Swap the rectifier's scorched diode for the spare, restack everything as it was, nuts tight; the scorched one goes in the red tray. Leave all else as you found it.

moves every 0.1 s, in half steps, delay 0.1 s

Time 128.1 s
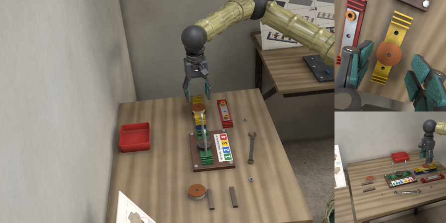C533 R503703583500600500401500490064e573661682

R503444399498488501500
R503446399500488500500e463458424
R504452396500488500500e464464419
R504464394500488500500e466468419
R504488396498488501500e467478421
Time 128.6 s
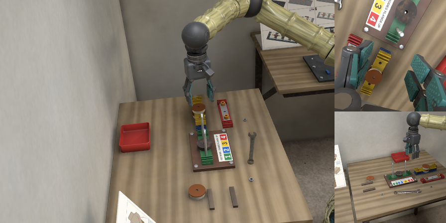C533 R504689555500600501402500479064e562649661

R503510403498488501500e467490429
R503520428500492500500e474500446
R501516457500496500500
R501508480498498501500
hold
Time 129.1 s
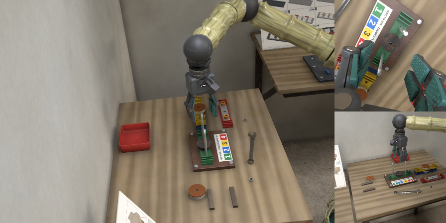C533 R504691536500600501404500471064e555646644

hold
hold
hold
R500512500
R500530500
R500554500
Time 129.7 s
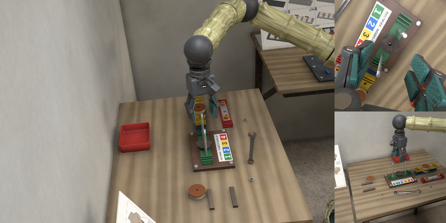C533 R505692536500600500404500471064e555646644

R500572500e490530508
R500582500e486538509
R500582500e488536507
R502570499e491528505
R500554500e492522503
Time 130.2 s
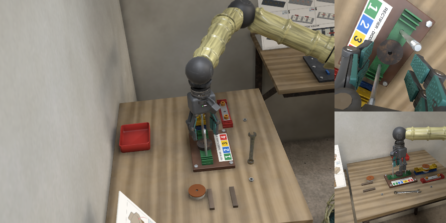C533 R504711536500600500404500471064e552654646

R500536500e494516502
R502526499
R502514499
hold
hold
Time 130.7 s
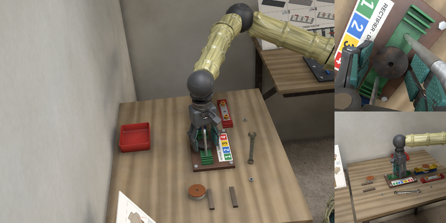C533 R505721536500600500404500471064e551658646

R499498498500500500460
R499498498500500500460
R500500500500500500460
R500500500500500500460
R500500500500500500490
R502500499500500500490
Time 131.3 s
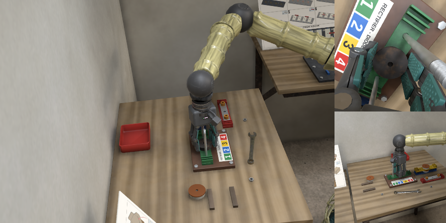C533 R505721536500600500404500471052e551658646

R502500499500500500490
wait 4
R500482500
R500464500
R502446499e506480498
R501436497e507478495
R499432498e509474495
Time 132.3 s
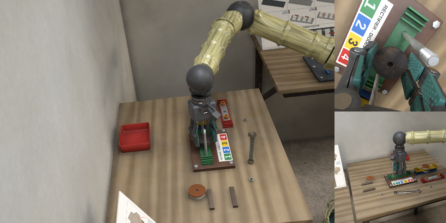C533 R505715536500600500404500471052e552655646

R500432500e509474495
R502432499e509474495
R500432500e510474492
R492436503500508500500e509474490
R479442508500520500500e507476489
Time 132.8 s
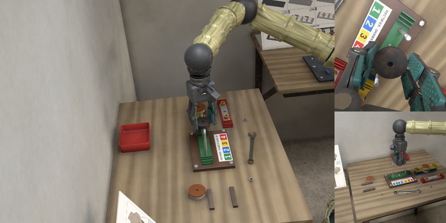C533 R504696536500600500404500471052e554648645

R448464521500548500500e505482490
R418490532500574500500e500490487
R406518539500586500500e493502488
R406540539501588502500e489510487
R406552539501588502500e488514485
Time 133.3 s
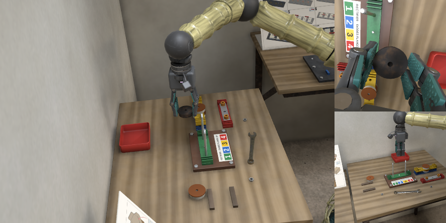C533 R488690543501600500402501522052e555644642

R406554539501588502500e484516480
R408554538501588502500e483520476
R408552538501588502500e481522473
R411550537501584502500e480524469
R418548532499578503500e479522467
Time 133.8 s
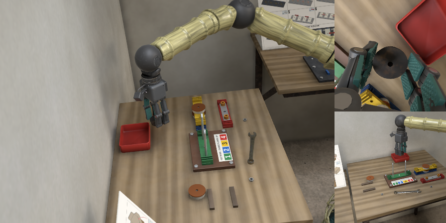C533 R463704553501600500451500587052e550650635

R437536525501560502500e486520473
R459522517501538502500
R481510507501518502500
R496502501501506502500
hold
